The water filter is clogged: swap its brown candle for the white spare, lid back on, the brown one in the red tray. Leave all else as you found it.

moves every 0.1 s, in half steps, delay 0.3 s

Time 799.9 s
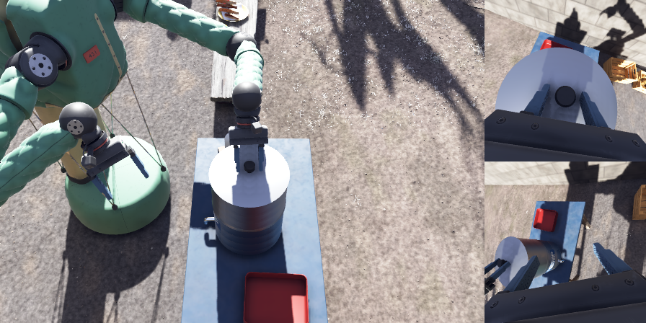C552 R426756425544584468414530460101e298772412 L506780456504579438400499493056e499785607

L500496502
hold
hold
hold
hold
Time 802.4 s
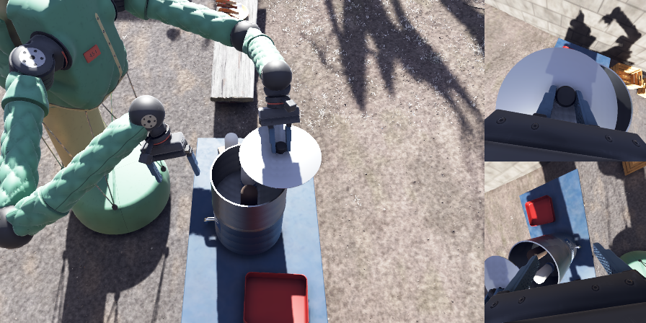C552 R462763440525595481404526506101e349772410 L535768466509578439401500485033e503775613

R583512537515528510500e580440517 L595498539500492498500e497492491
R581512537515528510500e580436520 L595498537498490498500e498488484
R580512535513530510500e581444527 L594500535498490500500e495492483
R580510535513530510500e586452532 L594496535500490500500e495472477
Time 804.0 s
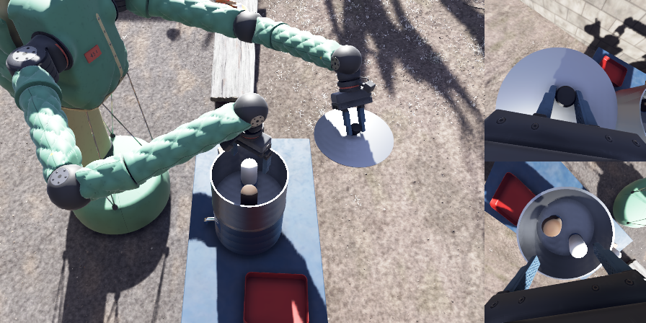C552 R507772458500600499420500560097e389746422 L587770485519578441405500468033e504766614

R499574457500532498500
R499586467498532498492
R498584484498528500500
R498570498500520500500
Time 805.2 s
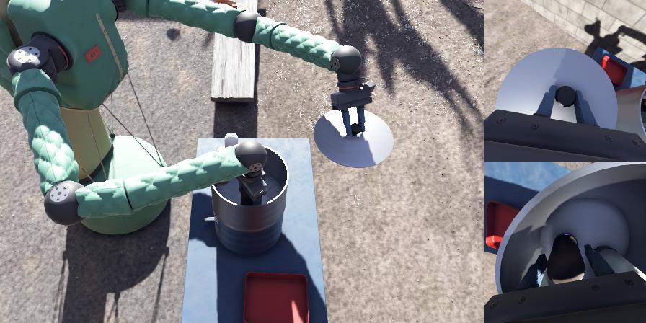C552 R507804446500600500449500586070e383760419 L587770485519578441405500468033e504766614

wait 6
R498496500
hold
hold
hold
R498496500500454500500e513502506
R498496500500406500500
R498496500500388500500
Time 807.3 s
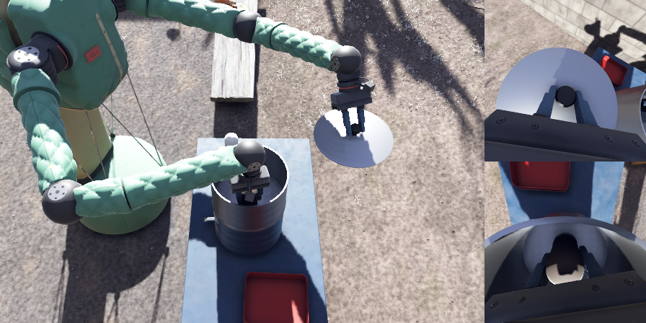C552 R506804446501600500410500457052e382759419 L587770485519578441405500468033e504766614

R502496500500390500500
R502496500500388500500
R502496500500388500500
R502496500500390500500
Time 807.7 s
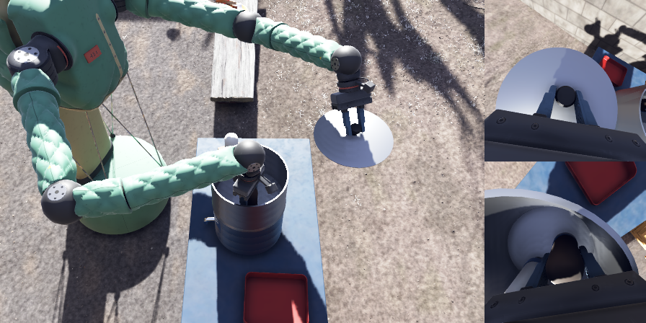C552 R506804446501600500472500404052e382758419 L587770485519579441405500468033e504767614

R502496502500388500500
R502496502500388500500e519500509
R502496502500390500500
R502496502500388500500
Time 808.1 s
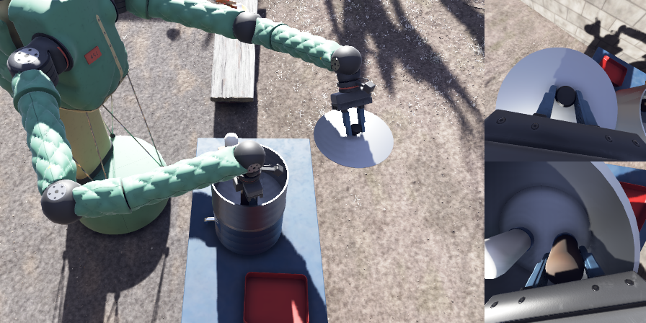C552 R506804446500600501553500415052e382758419 L587770485519579441405500468033e504767614

R501496504500388500500
R501496504500386500500
R501496504500386500500
R499496504500390500500
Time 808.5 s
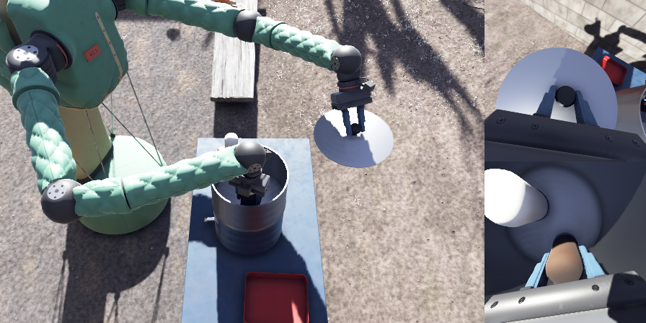C552 R506803446500600501598500481052e382758419 L587770485519578441405500468033e504766615

R499496504500388500500e515498506
R499496504500386500500
R499496504500396500500
R499496504500436500500
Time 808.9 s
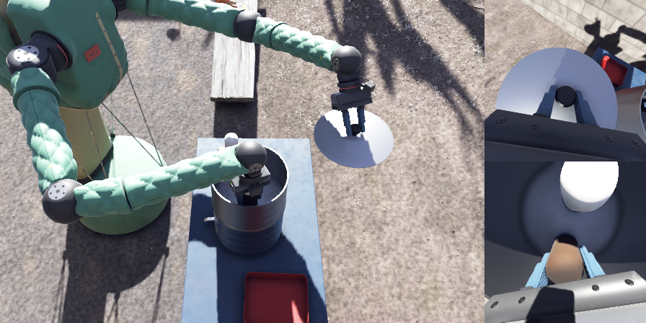C552 R506803446499600500580500560052e383757419 L588770485519579441405500468033e504766615

R498496502500478500500
hold
hold
hold
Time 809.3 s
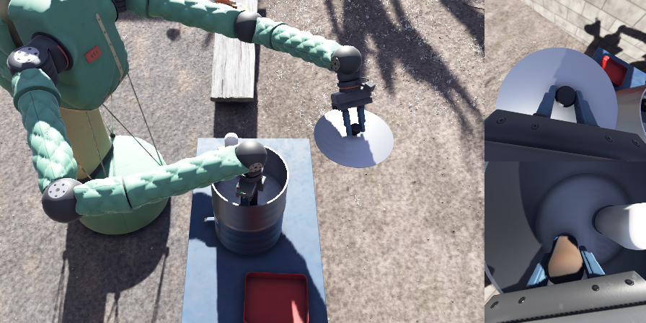C552 R506803446499600500531500595052e383757419 L587770485519579441405500468033e504766614

hold
R498496502500502500512
hold
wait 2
R499496504500524500500
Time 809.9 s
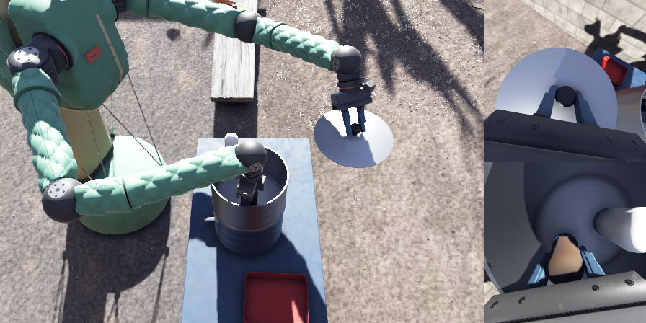C552 R506803446499600500531500595052e382757419 L587770485519578441405500468033e504766614

R499496504500568500500
R499496504498600500500
R499496504498610500500
R499496504500610500500e513502506
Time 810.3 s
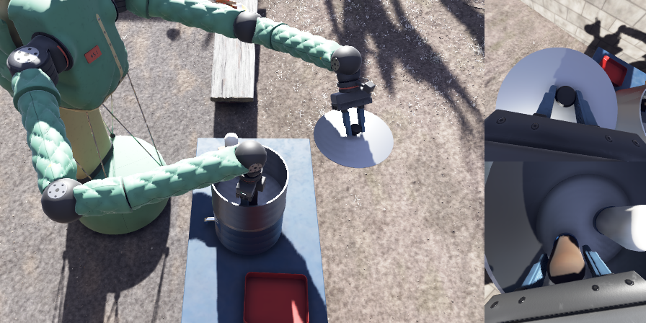C552 R506803446499600500544500590064e382757419 L587770485519578441405500468033e504766614

R498496502500612500500
R498494502500610500500
R499496504500610500500
R499496504500608500500
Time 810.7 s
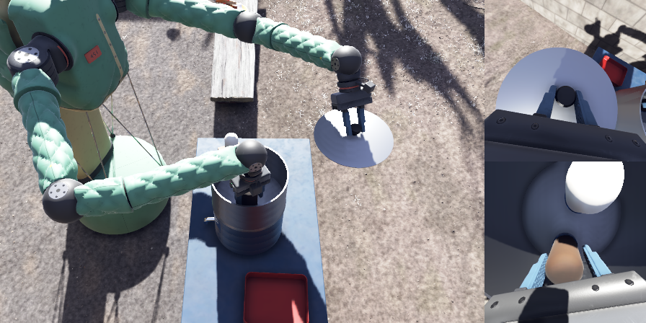C552 R506803446499600500596501528064e383757419 L587770485519579441405500468033e504766614

R500496502500610500500
R498496502498610500500
R498496502498608500500
R499496504500608500500e511504506
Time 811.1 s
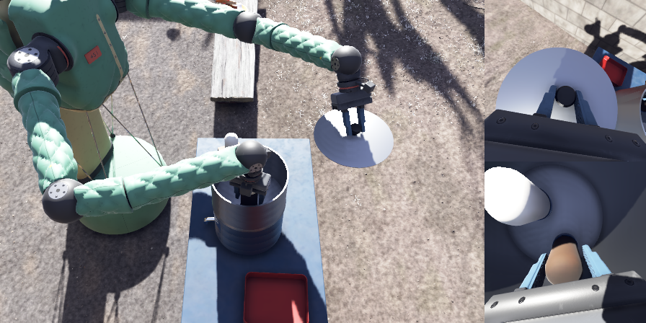C552 R506803446499600501585501447064e383758419 L587770485519579441405500468033e504766614

R499498504500608500500
R499496504500612500500
R497498504500612500500
R498496502500612500500
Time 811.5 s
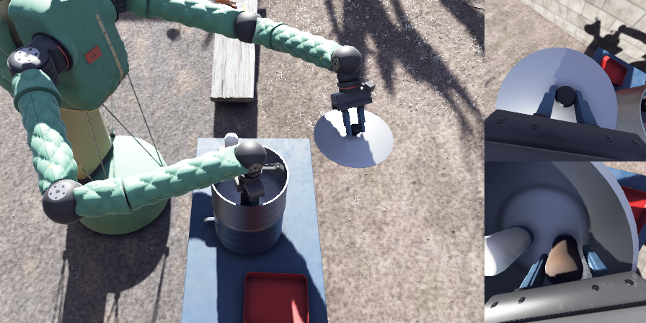C552 R506803446500600501519501402064e382757419 L587770485519578441405500468033e504766614

R500496502498610500500
R500494502498612500500e517504509
R499494504500612500500
R497496504500610500500
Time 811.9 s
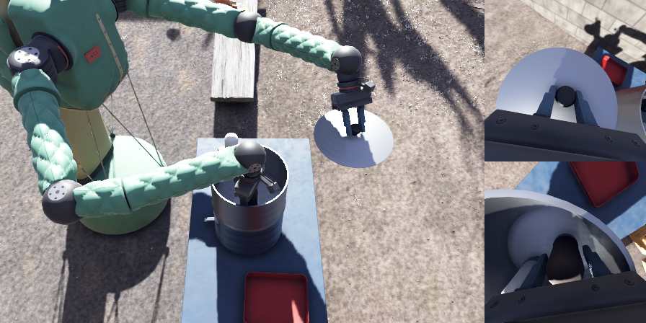C552 R506803446500600501440501420064e382759419 L587770485519579441405500468033e504766614

R497502504500608500500
R500496502500584500500
R500494502500542500500
hold
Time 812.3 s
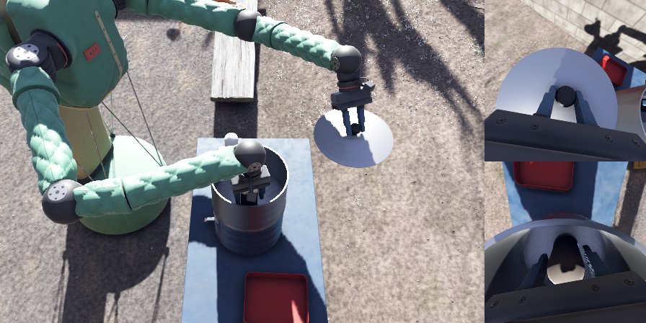C552 R506803446500600500400500491064e382759419 L587770485519578441405500468033e504765615

hold
R497496504500498500475
hold
hold
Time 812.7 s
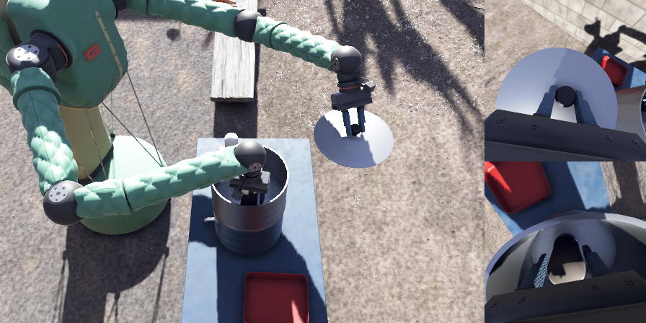C552 R506803446500600500402501520064e382759419 L587770485519578441405500468033e504765615

hold
hold
hold
R500496502500476500500e516498504
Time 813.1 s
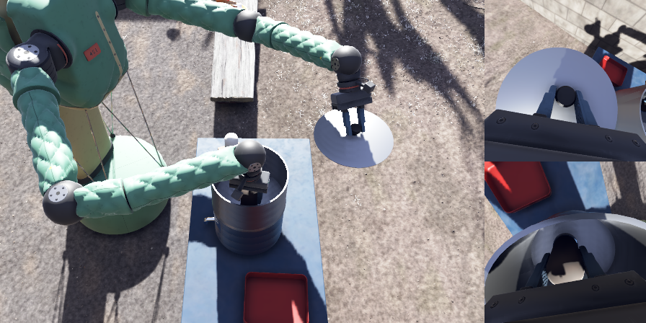C552 R506803446500600500402500520051e382759419 L587770485519578441405500468033e504765615

R500496502500432500500
R500496502500400500500
R500496502500390500500
R500496502500388500500
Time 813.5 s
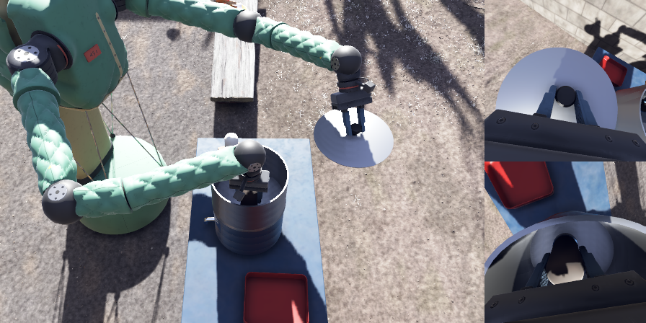C552 R506803446500600500400500496051e382759419 L587770485519579441405500468033e504767614

R500496502500390498500
R500496502500390498500e515502506
R500496502500390498500
R500496502500388498500
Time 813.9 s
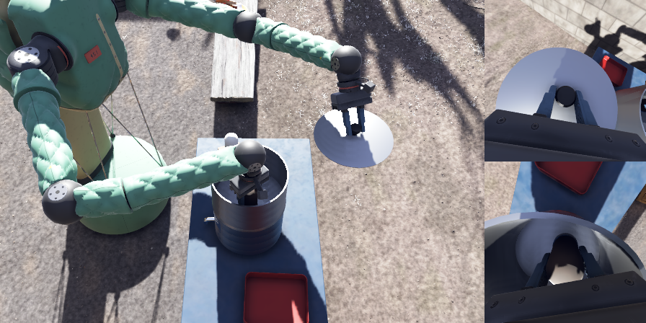C552 R506803446500600500436500423051e382759419 L587770485519578441405500468033e504766614

R500496502500388498500
R500496502500390500500
R500496502500390500500
R500496502500390500500e513498506
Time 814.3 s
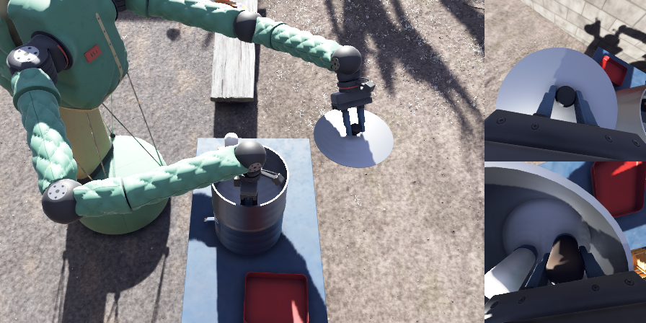C552 R506803446500600500514500401051e382758419 L587770485519578441405500468033e504766614

R500496502500392500500
R500496502500390500500
R500496500500390500500
R500496500500388500500
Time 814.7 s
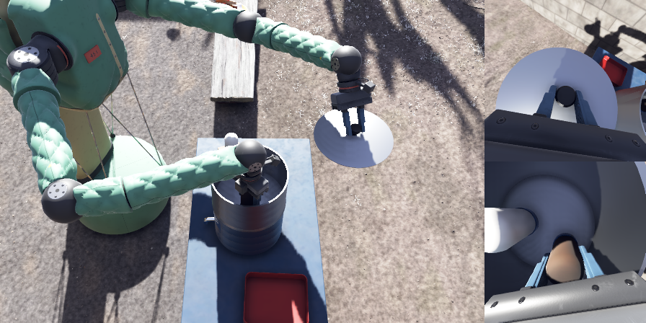C552 R506803446500600500583500444051e382757419 L587770485519579441405500468033e504766614

R500496500500390500500
R500496500500388500500
R500496500500390500500e515498506
R500496500500388500500
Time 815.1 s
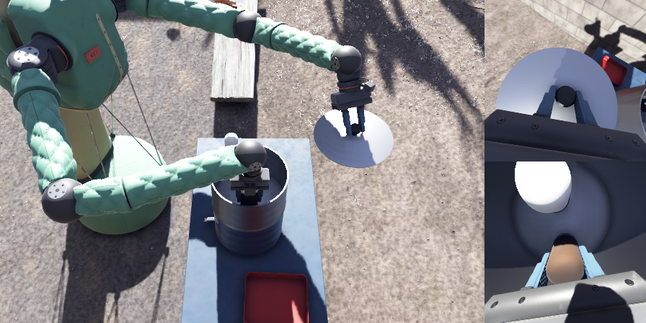C552 R506803446500600500597500524051e382757419 L587770485519578441405500468033e504766614

R500496500500388500500
R500496500500414500500
R500496500500458500500
R500496502500490500500
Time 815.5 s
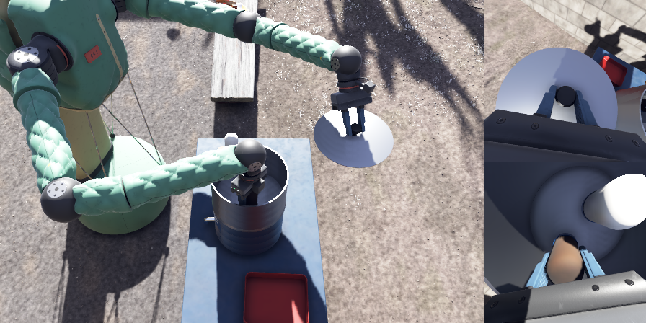C552 R506803446500600500548500588051e382756419 L587770485519578441405500468033e504766614

hold
hold
R500496500500500500513
hold
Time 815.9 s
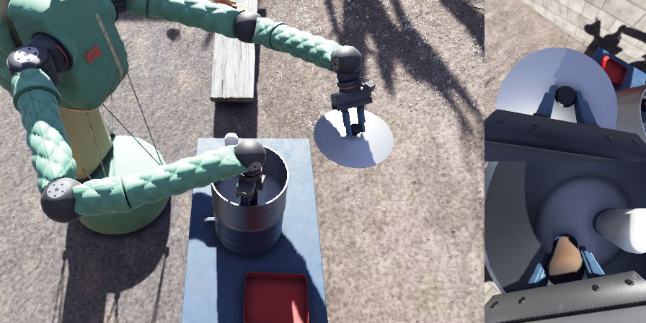C552 R506803446500600500530500595051e382756419 L587770485519578441405500468033e504766614

hold
R499496504
R499494504500526500500
R497494504500570500500
R497496504500600500500
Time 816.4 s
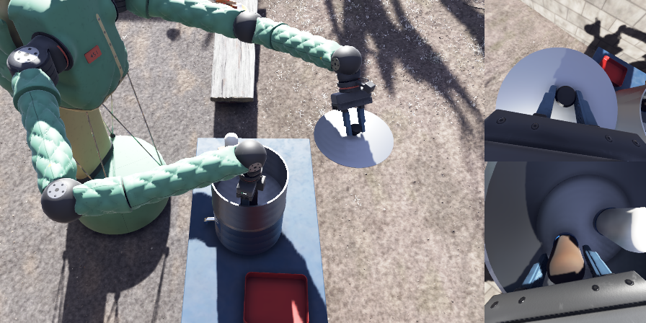C552 R506803446500600500530500595064e382756419 L588770485519579441405500468033e504766614

R497498504500612500500
R500498502500612500500e517502507
R500496502500610500500
R499494504500608500500
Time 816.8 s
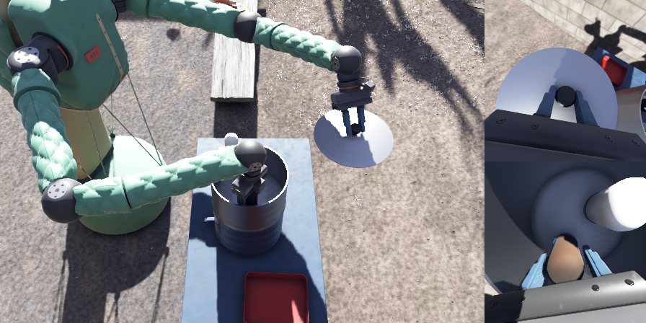C552 R506803446500600500576500565064e382757419 L587770485519578441405500468033e504766614

R497496504500610500500
R498496502500610500500
R500496502500610500500
R499496504500608500500
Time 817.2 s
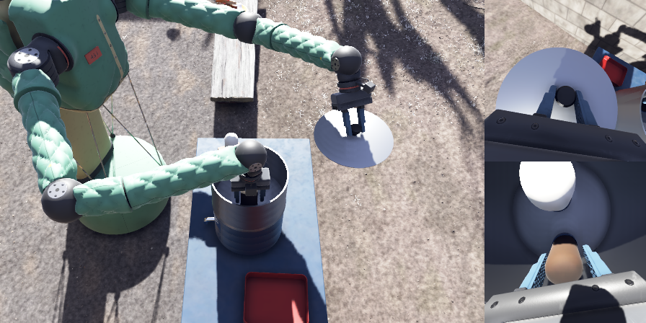C552 R506803446500600501597501477064e382757419 L587770485519578441405500468033e504766614

R499496504500608500500
R498496502500610500500e513506506
R498496502500612500500
R497496504500610500500
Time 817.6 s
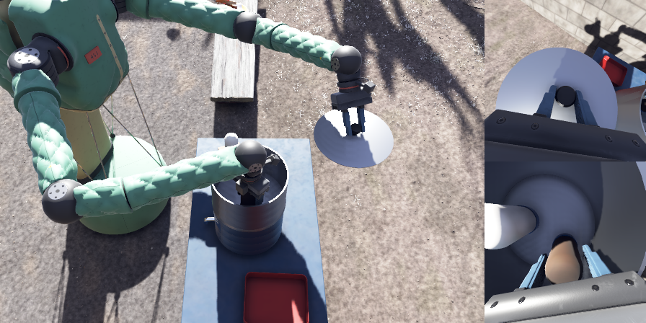C552 R506803446500600501558501418064e382758419 L587770485519579441405500468033e504766614

R499498504500610500500
R500496502500610500500
R500496502500610500500e515500506
R497496504500610500500
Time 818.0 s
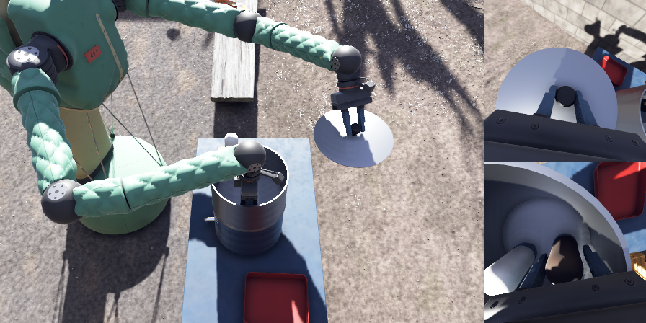C552 R506803446501600501477501403064e382758419 L587770485519578441405500468033e504766614

R497494504500610500500
R498496502500610502500
R500496502500610502500
R499496504500586500500
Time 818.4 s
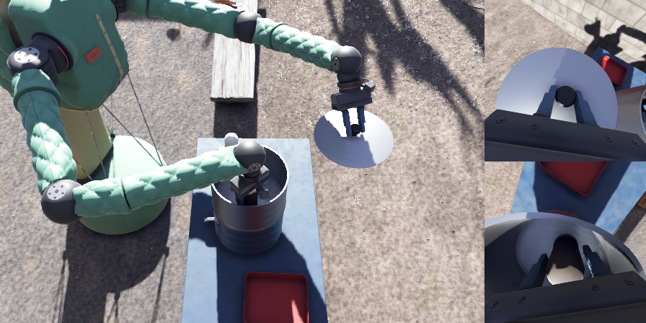C552 R506803446501600500412501452064e382758419 L587770485519579441405500468033e504766614

R499496504500542500500
hold
hold
R500496502498498500475
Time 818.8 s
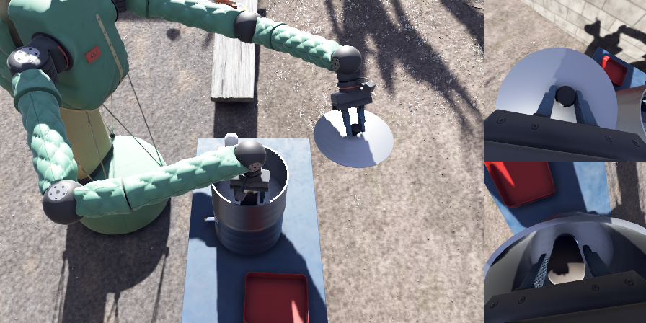C552 R506803446500600500402500519064e382759419 L588770485519579441405500468033e504766614

hold
hold
R497496504
hold
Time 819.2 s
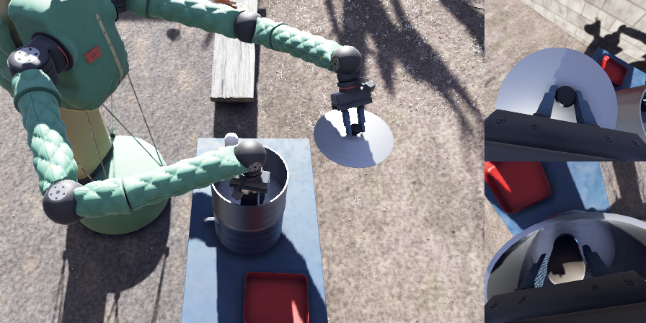C552 R506803446500600499402500520064e383759419 L587770485519578441405500468033e504766614

hold
R500496502500476498500
R502496502500432500500
R502496502500400500500
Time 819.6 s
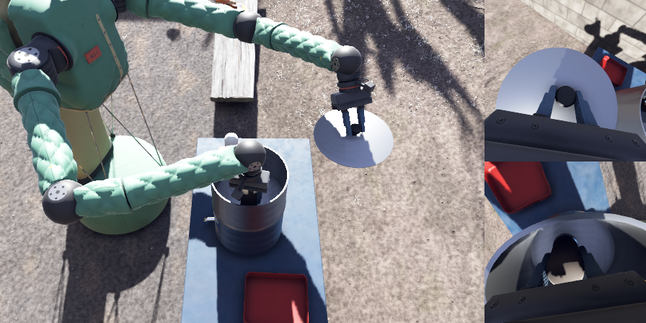C552 R506803446500600499402500520050e382759419 L587770485519579441405500468033e504766614

R502496502500392500500e513500506
R500496502500390500500
R500496502500390500500
R500496502500390500500
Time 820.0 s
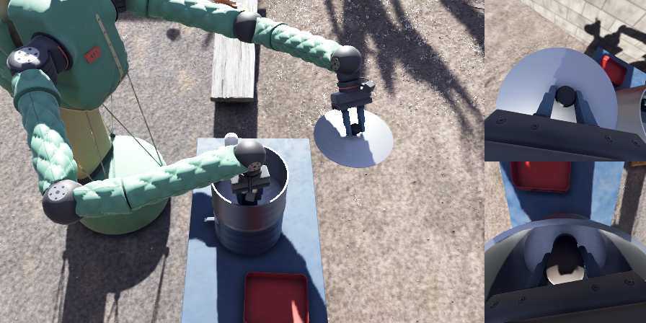C552 R506803446500600500410500456050e382758419 L587770485519578441405500468033e504766614

R500496502500388500500
R500496502500386500500
R500496502500390500500e517500509
R500496502500390500500
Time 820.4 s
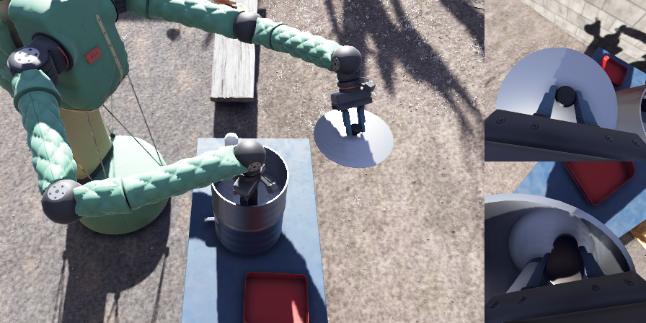C552 R506803446501600500473500404050e382758419 L587770485519578441405500468033e504766614

R500496502500390500500
R500496502500388500500
R500496502500388500500
R500496500500390500500
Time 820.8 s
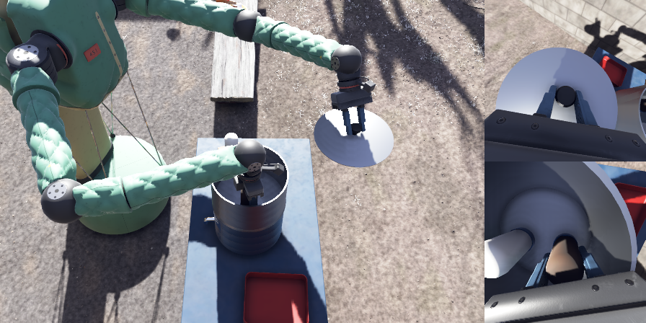C552 R506803446500600501552500414050e382757419 L587770485519578441405500468033e504766615

R500496500500388500500
R500496500500388500500
R500496500500390500500e517498507
R500496500500390500500
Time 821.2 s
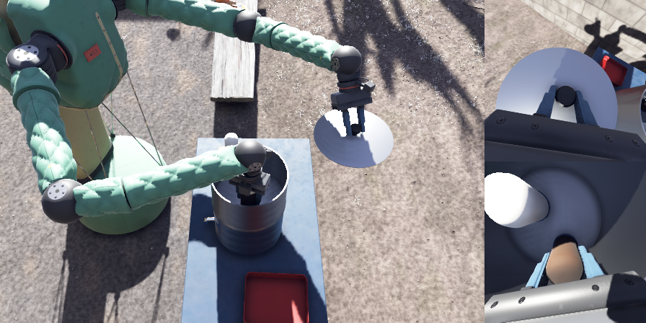C552 R506803446500600501598500483050e382758419 L587770485519578441405500468033e504766614

R500496500498390500500
R500496500498388500500
R500496500498390500500
R502496500498416500500
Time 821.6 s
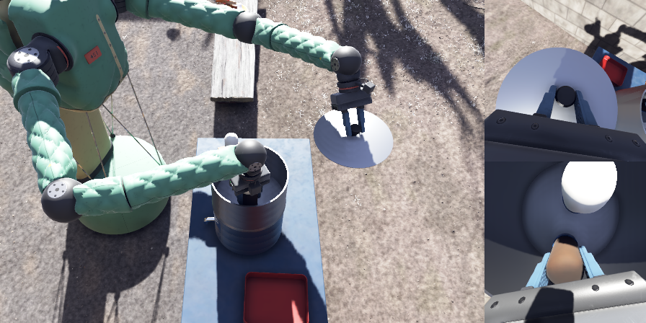C552 R506803446499600500579500561050e382757419 L588770485519579441405500468033e504766614

R502496500498458500500
hold
hold
R502496500498502500514
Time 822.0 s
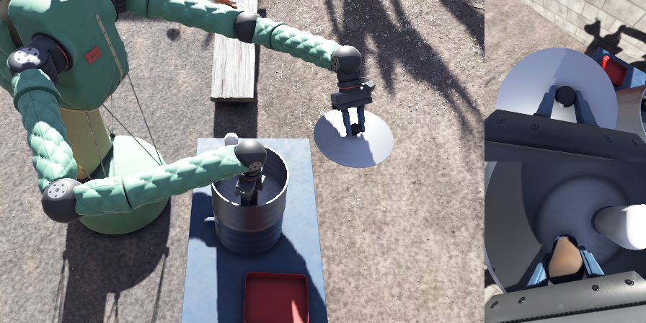C552 R506803446499600500531500595050e383757419 L587770485519578441405500468033e504766614

hold
hold
R500496502500500500500
R497494504500508500500
R497494504498546500500
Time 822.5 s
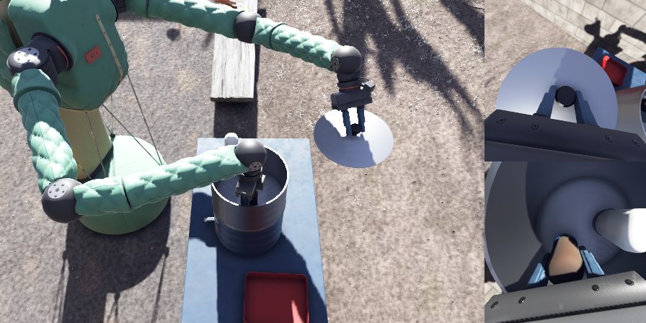C552 R506803446499600500531500595064e383757419 L587770485519579441405500468033e504766614

R497496504498588500500
R497496504500606500500
R500496502500612500500
R500498502500610500500e513504506
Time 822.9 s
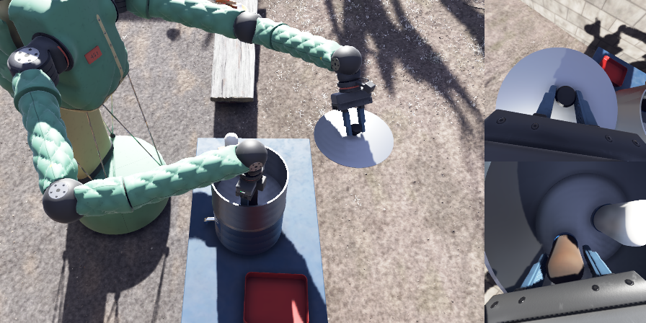C552 R506802446499600499552501585064e383757419 L587770485519578441405500468033e504766614

R497498504500612500500
R497496504500610500500
R499494504500612500500
R500496502498610500500
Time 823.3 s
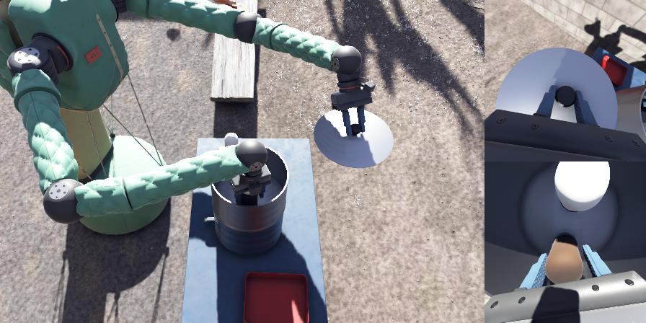C552 R506803446499600500598501519064e383757419 L587770485519579441405500468033e504767614

R500496502498610500500
R500496502500610500500
R497496504500608500500e513506506
R497496504500610500500
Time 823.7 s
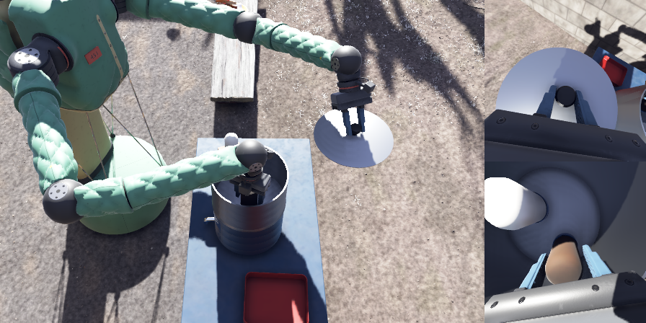C552 R506803446499600500579501439064e383758419 L587770485519578441405500468033e504767614

R500496502500608500500
R500498502498610500500
R499496504498612500500
R497496504500608500500e515504506
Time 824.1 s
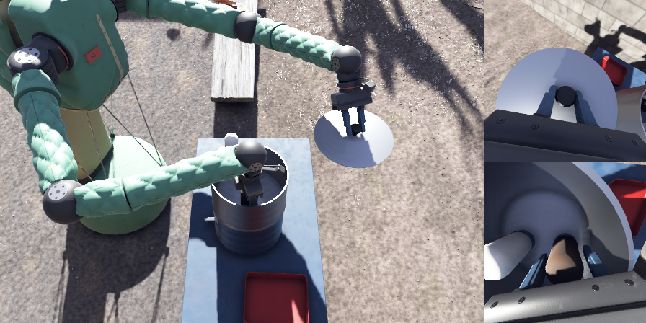C552 R506802446500600501508501400064e382759419 L587770485519578441405500468033e504766614

R498496502500610500500
R500494502500608500500
R499496504500612500500
R497496504500610500500
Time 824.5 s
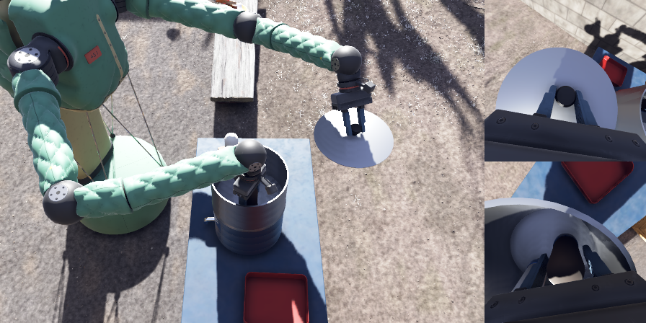C552 R506803446500600500432500427064e382759419 L587770485519579441405500468033e504767614

R498496502498604500500
R498496502498564500500e515500506
R499496504500522500500
hold
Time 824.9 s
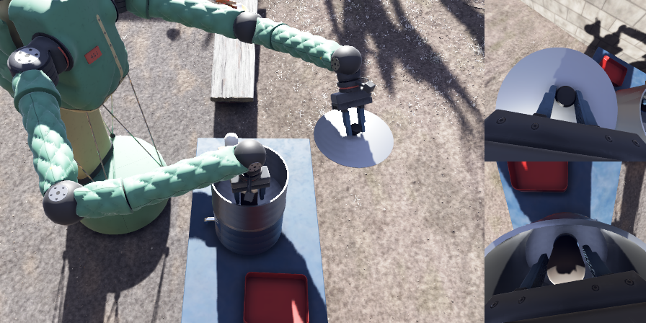C552 R506802446501600500400501501064e382760419 L587770485519579441405500468033e504766614

R500496502500500500475
hold
hold
R497496504
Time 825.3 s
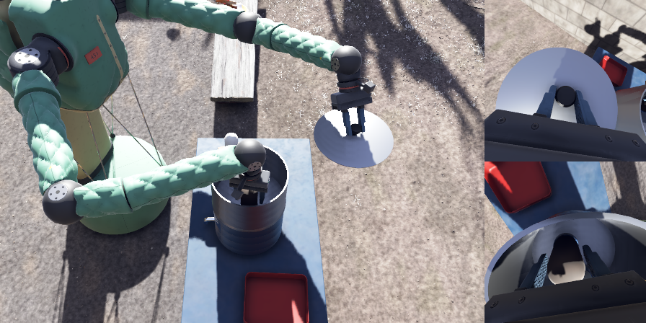C552 R506802446501600500402501520064e382759419 L587770485519578441405500468033e504767614

hold
hold
R501496504500492500500
R501496504500454500500
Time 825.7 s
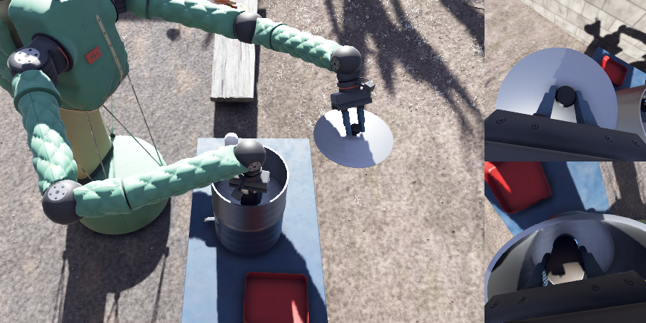C552 R506803446500600500402500520051e382759419 L587770485519579441405500468033e504767614

R501496504500412500500
R499496504500394500500
R499496504500390500500
R499496504500386500500
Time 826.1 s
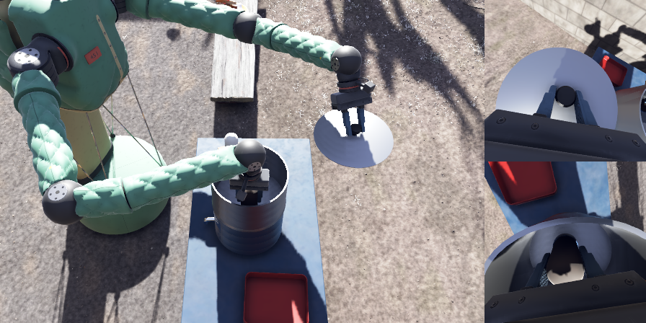C552 R506802446500600500401500486051e382759419 L587770485519578441405500468033e504767614

R499496504500390500500
R499496504500392500500e513498506
R499496504500392500500
R500496502500388500500
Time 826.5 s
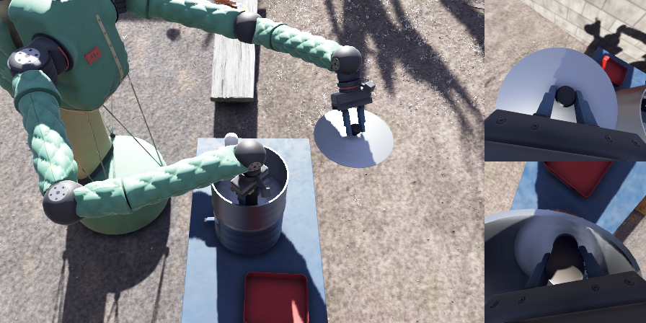C552 R506802446500600500445500417051e382759419 L587770485519578441405500468033e504767614

R498496502500390500500
R498496502500390500500
R498496502500392500500
R498496502500388500500
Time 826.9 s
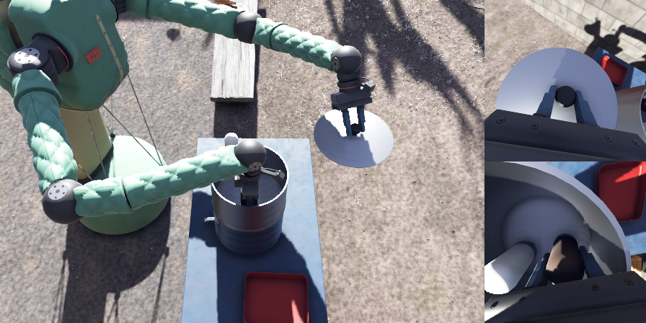C552 R506802446500600500525500403051e382758419 L587770485519578441405500468033e504767614

R498496500500390500500e515500506
R500494500500392500500
R500494500500390500500
R500492500500390500500
